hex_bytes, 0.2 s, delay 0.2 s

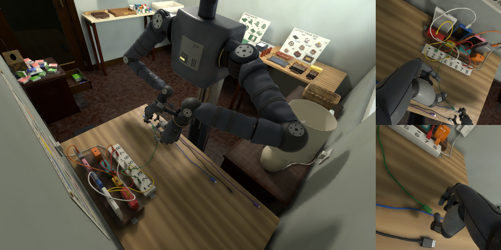R -127 822 789, 1 100 0, -86 0 -51, 10, tips 17 30 107, 18 65 108, 7 44 74, -10 40 66, -22 39 60. L -61 572 494, -50 60 62, 8 -68 72, 15, tips 15 -26 124, 15 -68 126, 6 -43 74, -10 -40 66, -22 -39 60. Base. Camera 856, 9 72 69, 99 -12 0

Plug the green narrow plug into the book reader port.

7FE8028C57EA7F6836E67800800800800800800800800800800800800800800800800800800800800800D8B800800800800800800800800800800800800800800800800800800
